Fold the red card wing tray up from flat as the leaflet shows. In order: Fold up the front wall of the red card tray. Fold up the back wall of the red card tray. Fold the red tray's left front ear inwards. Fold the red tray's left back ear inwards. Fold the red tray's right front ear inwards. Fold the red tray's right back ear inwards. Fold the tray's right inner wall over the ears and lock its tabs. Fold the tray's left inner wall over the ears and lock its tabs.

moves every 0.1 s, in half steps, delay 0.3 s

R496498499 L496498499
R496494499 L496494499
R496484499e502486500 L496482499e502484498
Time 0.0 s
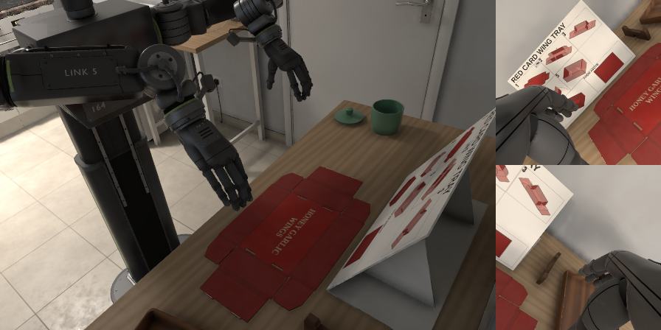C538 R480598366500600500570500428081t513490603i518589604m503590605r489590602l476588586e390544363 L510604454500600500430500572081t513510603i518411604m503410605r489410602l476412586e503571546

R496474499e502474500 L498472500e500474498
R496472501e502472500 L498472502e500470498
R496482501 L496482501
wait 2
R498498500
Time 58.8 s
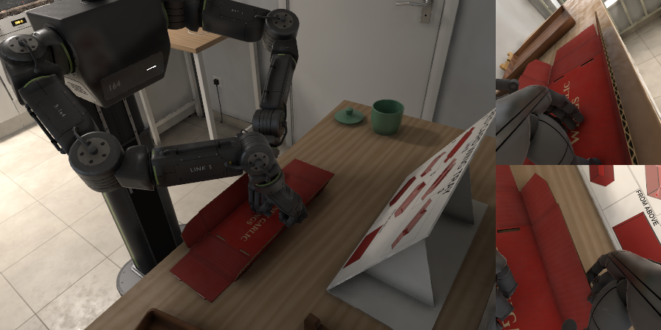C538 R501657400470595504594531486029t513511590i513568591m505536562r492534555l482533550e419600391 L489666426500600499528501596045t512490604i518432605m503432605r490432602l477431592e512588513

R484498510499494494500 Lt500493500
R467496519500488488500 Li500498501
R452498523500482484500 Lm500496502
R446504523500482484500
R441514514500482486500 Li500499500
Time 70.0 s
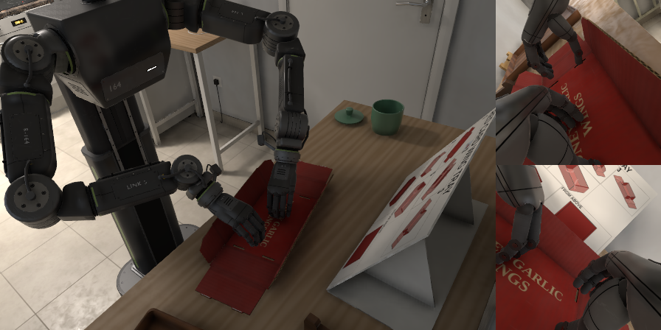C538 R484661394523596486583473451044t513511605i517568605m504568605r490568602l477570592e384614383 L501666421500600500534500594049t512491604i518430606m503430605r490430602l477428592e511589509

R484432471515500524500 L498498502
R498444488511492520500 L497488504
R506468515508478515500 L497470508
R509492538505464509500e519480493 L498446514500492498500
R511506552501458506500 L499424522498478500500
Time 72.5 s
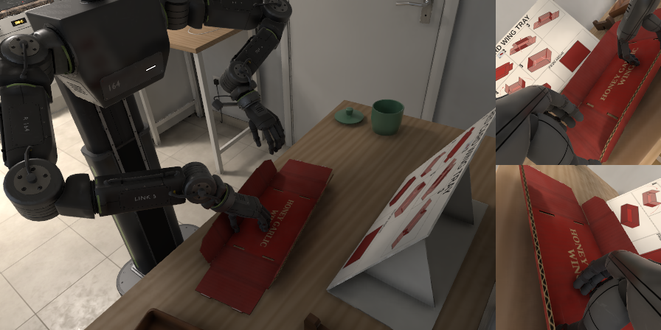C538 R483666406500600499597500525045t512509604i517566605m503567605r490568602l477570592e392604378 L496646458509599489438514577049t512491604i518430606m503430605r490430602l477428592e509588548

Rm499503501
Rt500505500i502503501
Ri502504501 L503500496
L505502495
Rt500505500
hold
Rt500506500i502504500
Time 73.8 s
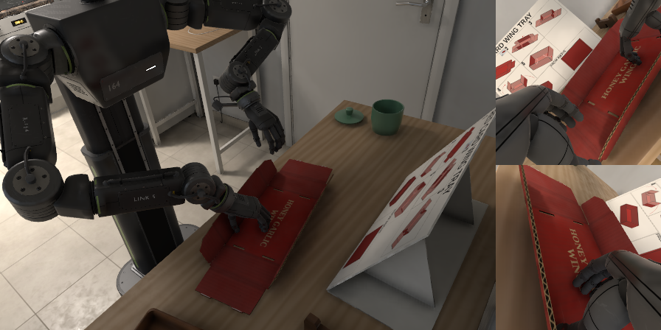C538 R482666406500600500597500525046t513510604i518568605m503568605r490568602l477570592e392604378 L496646459509599489437514576049t512491604i518430606m503430605r490430602l477428592e509589548

R502498498t500502500 L521586483
R500496500 L525570479500498500500e498526473
R500496502500498500500t499501500i500502500m500506501 L525544479
R491496505t500498500i499497500 L519520482
R486498510t500497500i499495500m500503500 L512506490500500500500
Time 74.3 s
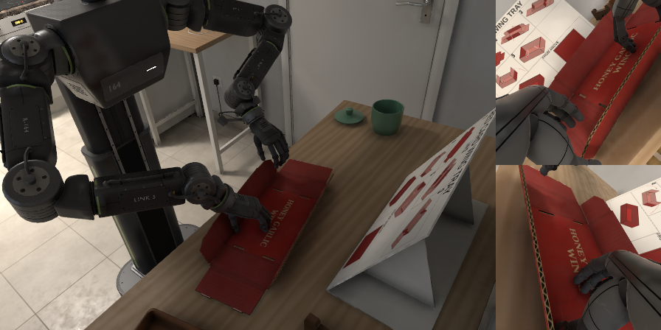C538 R483666406500600500597500525047t513512605i519574606m504569605r490570602l477572592e391604378 L499659456509599489436514576049t512491604i518430606m503430605r490430602l477428592e508594545

R478498515m500500499
R473498520500502500500m500497499 L502500498
R466498525m500496500
R464500527m500497500
R468500528t500498500e482500495
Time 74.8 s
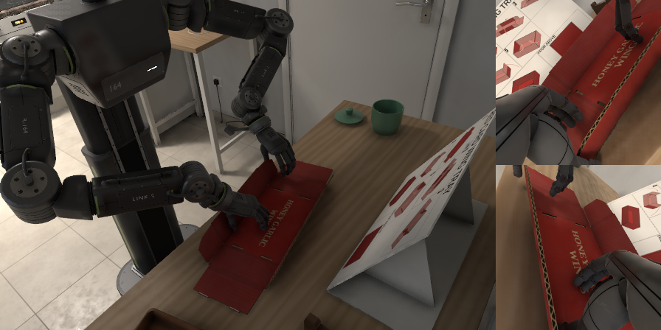C538 R481665407500600500596500526050t513510605i518571606m503574606r490570602l477572592e390604377 L502663453509599489436514575049t512491604i518430606m503430605r490430602l477428592e509596542

R472500524
R481500518
hold
R503498494500494502500 L493498505
R518494474500484502500 L486498510
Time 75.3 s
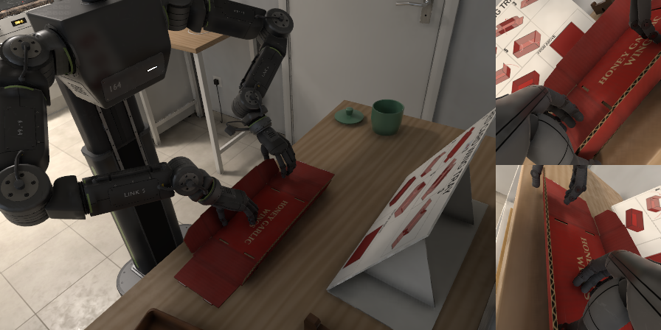C538 R475665412500600500597500525049t512509605i518570606m504570605r490570602l477572592e386604377 L502663453509599489436514575049t512491604i518430606m503430605r490430602l477428592e509596542

R534492460500476500500 L486498510
R549492453500472498500 L489500506
R549502456500474498500
R541510466500480498500
R525520477
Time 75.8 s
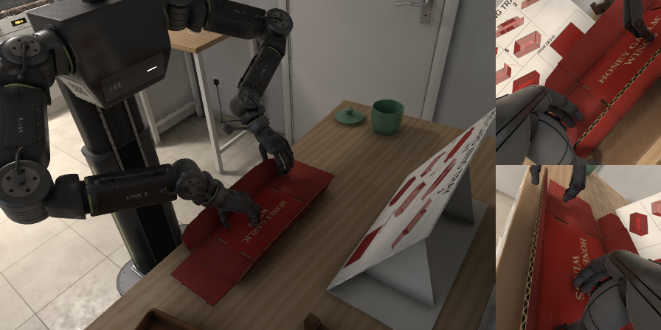C538 R478665409499600500594501534049t512508605i518570606m504570605r490570602l477572592e388602376 L501663454509599489436514575049t512491604i518430606m503430605r490430602l477428592e508596543

R512528490500494500500
R501530494t500499499
Rt499505500i499498500m500499500
Rt499512499i499495500m500498500
Rt499513499
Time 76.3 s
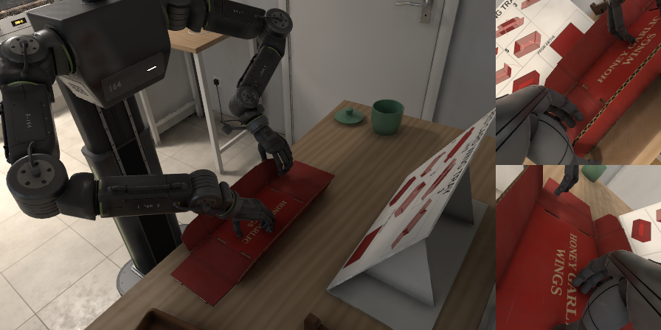C538 R485666403500600500590500545050t514507605i519569605m504569605r490570602l477572592e395601377 L500662455509599489436514575049t512491604i518430606m503430605r490430602l477428592e508596543

Rt499511500i499497500m500499500
Rt499508500i499498500
Rt499505500i499499500m500501500 L507498495
R495530495t499504500i499500500 L527490484
L543484470500502500500
Rt499503501 L551480455500508500500
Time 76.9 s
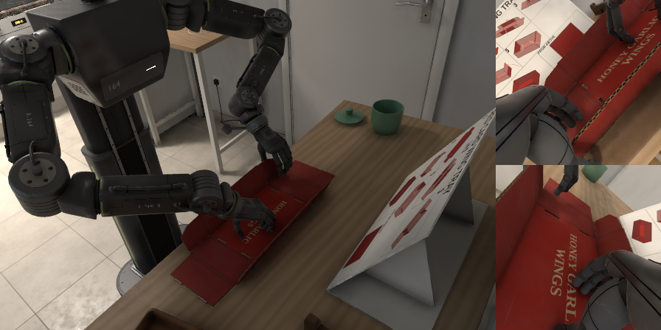C538 R485666403500600501589500545047t514508604i519568605m504568604r490570602l477572592e396601378 L500663455509599489436514575049t512491604i518430606m503430605r490430602l477428592e508596543

Rt499502501i499501501 L546482450500510500500e514478472
L532488462500508500500t501499500
hold
Rm500501501
Lt500498500
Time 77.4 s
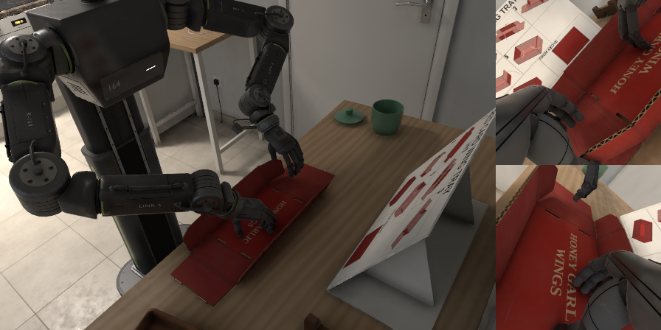C538 R485666403500600500589500545047t514508604i519568605m504568604r490570602l477572592e396601378 L508660448509599489439514578050t512493604i518430606m503430605r490430602l477428592e510594540

Rt499501500
Lt500497500
hold
L501502496
L501504496t499497500
hold
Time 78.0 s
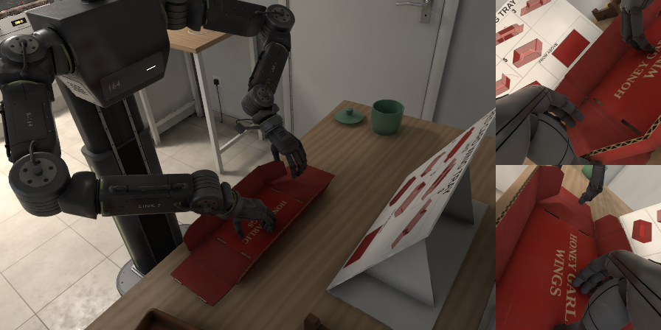C538 R485666403500600501589500545047t514508604i519568605m504568605r490570602l477572592e396601378 L509659447509599489440514578050t513492604i518430606m503430605r490430602l477428592e511592538

hold
L503502496
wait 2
L504496474500506500500
L503488450500512500500t501498500
L496484433500516500500
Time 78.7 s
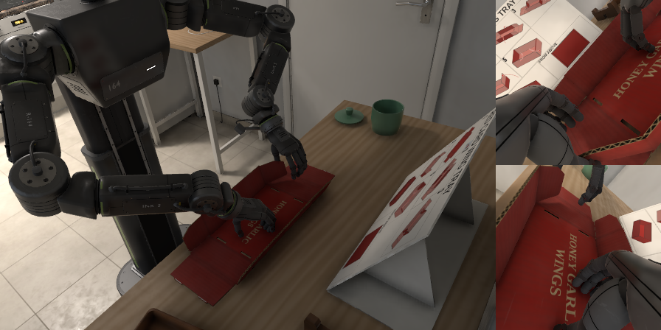C538 R485666403500600501589500545047t514508604i519568605m504568605r490570602l477572592e396601378 L509659447509599489439514578048t512491604i518430606m503430605r490430602l477428592e511593538

L484484429502518502500
L467488433509518505500
L458494439517516510500
L451502448524516514500e505478420
L449508458530514516500
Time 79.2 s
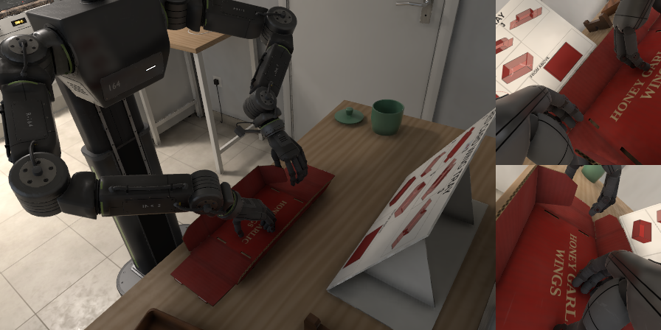C538 R485666403500600501589500545047t514508604i519568605m504568605r490570602l477572592e396601378 L508657437507599488447514584048t512491604i518430606m503430605r490430602l477428592e512592531

L450514471532512517500
L453518479532512517500t502499500
L451524487530512514500t502500500
L456522494523510511500
L496504499504500503500
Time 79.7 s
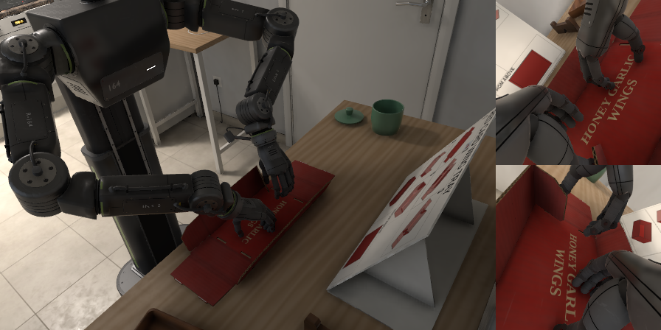C538 R485666403500600501589500545047t514508604i519568605m504568605r490570602l477572592e396601378 L497658429497600506455493589047t512490604i518430606m503430605r490430602l477428592e512589516

L544484506485492492500t501501501
L572476516474486486500
L577480529468482483500t500502500
L568492544470480484500e506508588
L561500553474478486500
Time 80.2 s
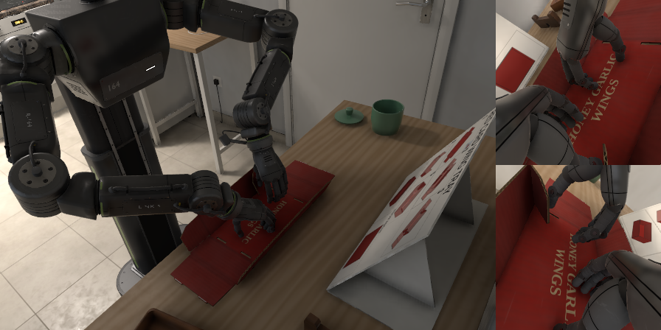C538 R485666403500600501589500545047t514508604i519568605m504568605r490570602l477572592e396601378 L496659429495599512457487589047t513490605i518430606m503430605r490430602l477428592e512588510

L562508557485482492500t499500500
L566510558494486497500
L573514557502488502500
L577514552507490505500
L596514534513488508500e505476511
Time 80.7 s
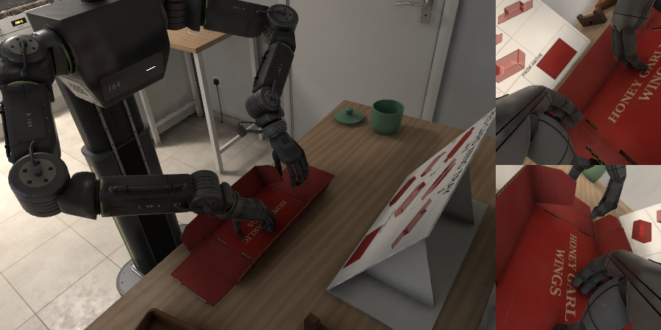C538 R485666403500600501589500545047t514508604i519568605m504568605r490570602l477572592e396601378 L510657438503600494445507583049t513491605i518430606m503430605r490430602l477428592e513590527

L612514508517486510500e510470473
L611512474516486512500e511474435
L591510442515490510500
L537506423509494507500
L485508423
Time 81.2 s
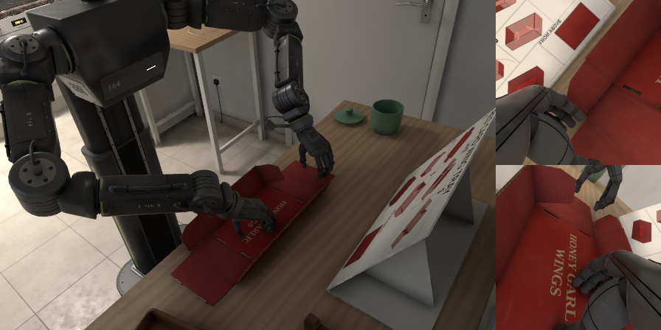C538 R485666403500600501589499545047t514508604i519568605m504568605r490570602l477572592e396601378 L528660446499600501438498579049t512491605i518430606m503430605r490430602l477428592e513586534

L453502461
L445498506
L443490534498500498500
L440488538496500497500e503492547
L436486525495500495500
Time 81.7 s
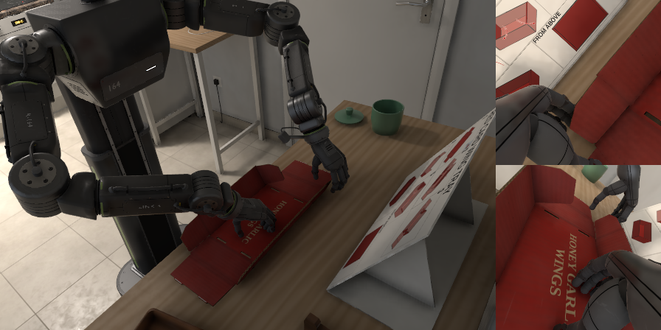C538 R485666403500600501589499545047t514508604i519568605m504568605r490570602l477572592e396601378 L532661435494600506436491576049t512491605i518430606m503430605r490430602l477428592e514585518

L434486509493500495500
L433488490491500491500
L437490475488500488500
L443494460482500485500
L455498449478500483500
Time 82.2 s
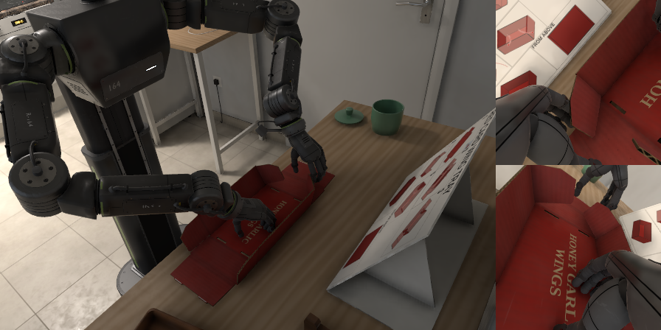C538 R485666403500600501589500545047t514508604i519568605m504568605r490570602l477572592e396601378 L519659441498600503435496576049t512491605i518430606m503430605r490430602l477428592e514585526

L466504445478502483500
L476508444480502483500
L486512445480500485500i500501499e487532464
L493518449482500485500
L503522450484500488500
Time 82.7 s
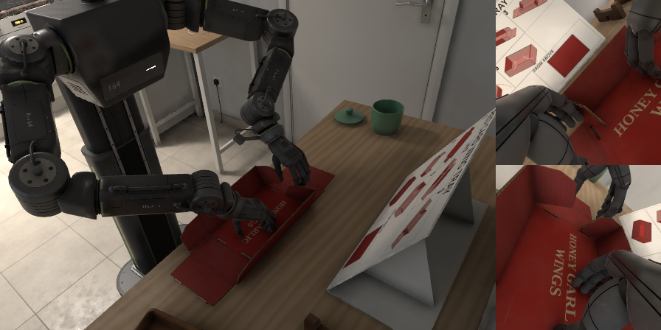C538 R485666403500600501589500545047t514508604i519568605m504568605r490570602l477572592e396601378 L509657432509599490436514575049t512491605i517430606m503430605r490430602l477428592e512591523

L508522457489500490500i500499500
L510496489502500500500i501498500
L506470527515500510500i501498501
L512446546522500517500
L518438545523500520500i500498501
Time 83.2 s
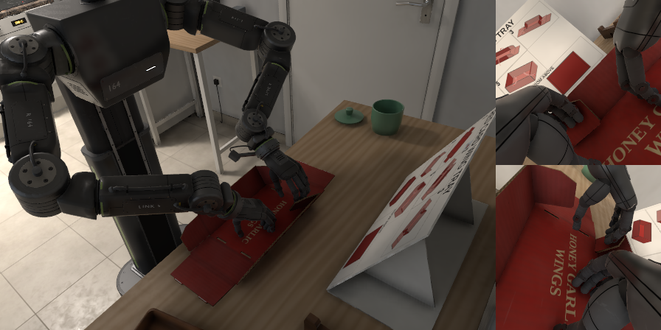C538 R485666403500600501589500545047t514508604i519568605m504568605r490570602l477572592e396601378 L508661422518596479438527573048t512491605i517432605m503430605r490430602l477428592e509598516

L525436526523500520500e522428517
R493524495 L523438509519504519500
R493496495 L505458493516516512500i500501500
R491462493498504502500 L478482483511528508500
R484420486498516498500 L459502476507538505500
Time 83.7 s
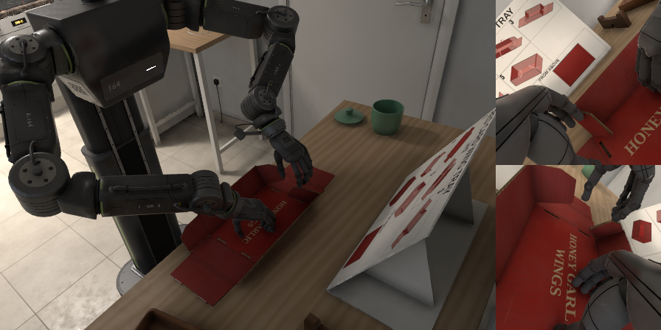C538 R485666403500600501589500545047t514508604i519568605m504568605r490570602l477572592e396601378 L511650430507599493435510576049t512491605i518429606m503430605r490430602l477428592e513588520

R470388482501530494500t499499500m499500500 L449508478504544503500
R456394482501540492500 L450514483502544502500
R461432488501532494500 L465512489500532500500
R479468495
hold
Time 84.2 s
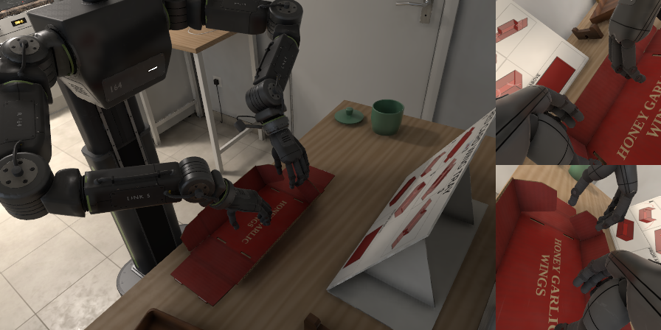C538 R482654400501600500593499536048t513509604i518569606m503569605r490570602l477572592e391596374 L506648426501600499454501589049t512491605i518430606m503430605r490430602l477428592e514582518

hold
hold
hold
R488490500500508498500 L492502499500506500500
R478484497500516498500 L486510496500516500500
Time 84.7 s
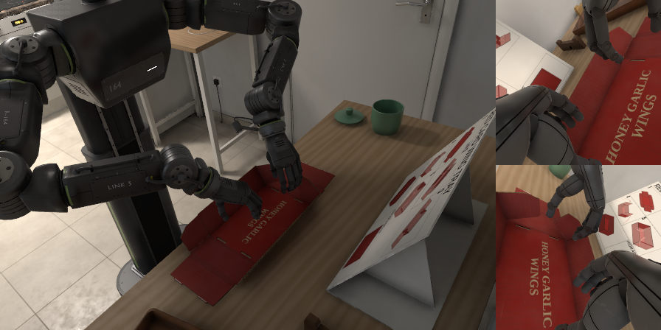C538 R479648399503600501597497525048t513509604i518569606m503569605r490570602l477572592e384593372 L503649425501600499463501593049t512491605i518430606m503430605r490430602l477428592e514583517

R462484497501528496500 L481522491502528500500
R448488499499538494500 L477534489502536500500
R435496501499544494500 L477544489502542500500
R431500502499548492500 L479550491500544500500
R429502502499550492500 L485552492500544500500
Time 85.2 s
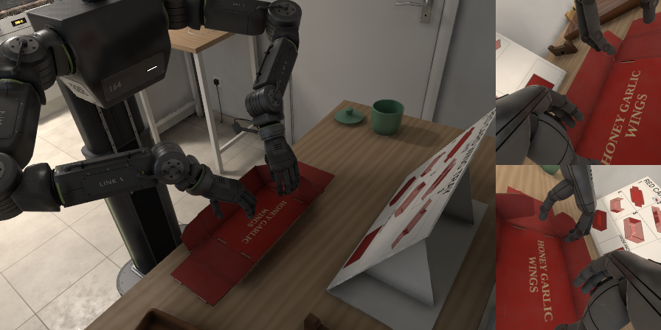C538 R476646398504600500598496518048t513509604i518569606m503569605r490570602l477572592e381593371 L502651424501600500470501596049t512491605i518430606m503430605r490430602l477428592e514583516

R429502502499550494500 L489554492500542500500
R431502502499548494500 L493550495500530500500e493500465
R431504502499548494500 L496544497
R431504504499548494500 L498538500
R433504502499546494500 L498536502
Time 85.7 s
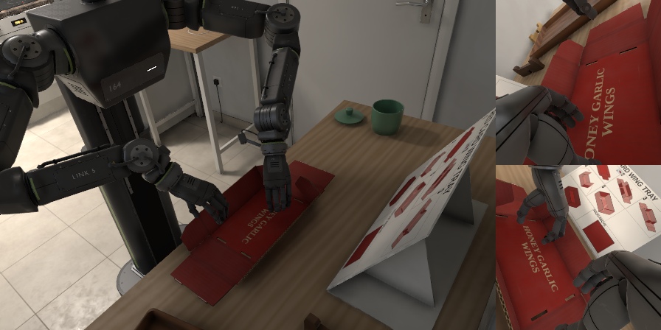C538 R461646398509600497598490481048t513509604i518569606m503569605r490570602l477572592e367597372 L498662421500600501504499600049t512491605i518430606m503430605r490430602l477428592e513584510

R453502503501534496500 L499530504500500500500i500499500
L499530506
Lt501499500i500498500
R502502498500502500500 Lt502499500
Li501497500m500500501
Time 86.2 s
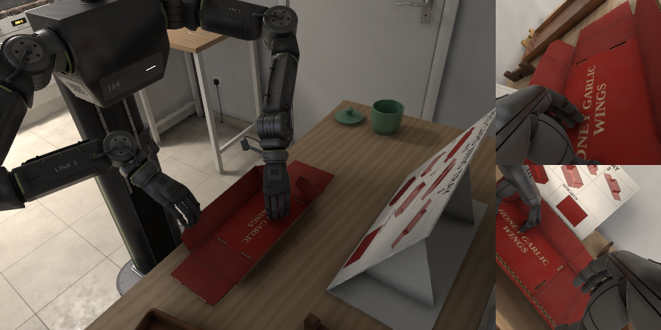C538 R448646399513599493587486452048t513509604i518569606m503569605r490570602l477572592e357599375 L497666421500600500508500600048t511492604i517432605m503430605r490430602l477428592e512585507

hold
Lt502498501
R500518500 Lt503498501i501496501
R496552501 Lt503497501
R500580498e500522512
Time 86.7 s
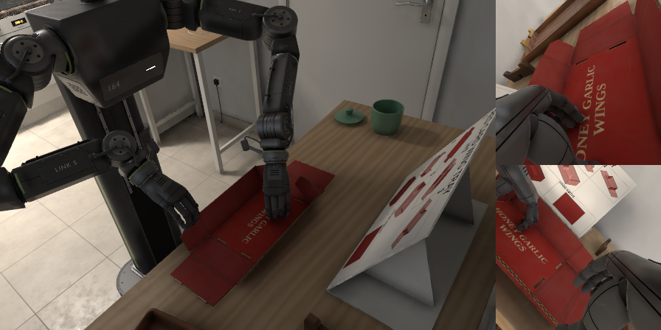C538 R448646399513599493586485451048t513509604i518569606m503569605r490570602l477572592e357600375 L497666420500600500508500600049t511492604i517432605m503430605r490430602l477428592e512585507

R512592488
R529572470 Li501495500m500500501
R546536448
R557502443500496500500 Lt504497500
R564486449500492500500
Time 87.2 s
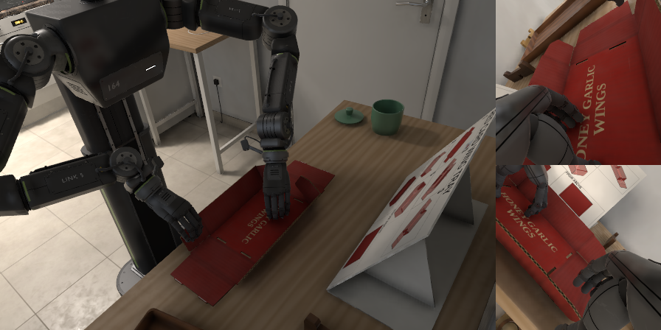C538 R448659398513599493586486451048t513509604i518569606m503569605r490570602l477572592e357603377 L497666421500600499508500600049t512492604i517431605m503430605r490430602l477428592e512585507

R556484464500490500500 Lt504497501i501495501
R537488479500492500500t500501500
Li501494501
Rt500502500 Li501494500
Lt504497500
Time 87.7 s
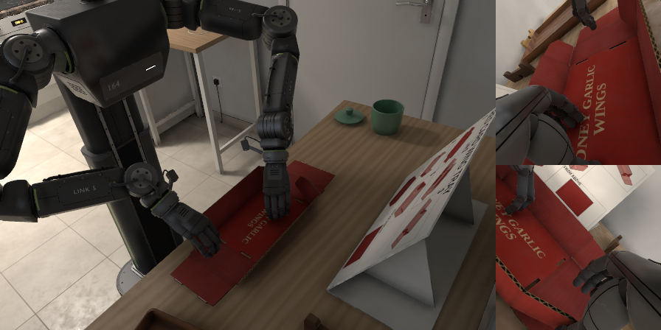C538 R459660388512599494588486454050t513507604i518569606m503569605r490570602l477572592e363604376 L498666421501600499508501600049t512492604i518431605m504430605r490430602l477428592e512585507

Rt500503500 Lm499501501
Li501494500
hold
R502502500t500503500 Lt505496501
R504504501 Li501493500
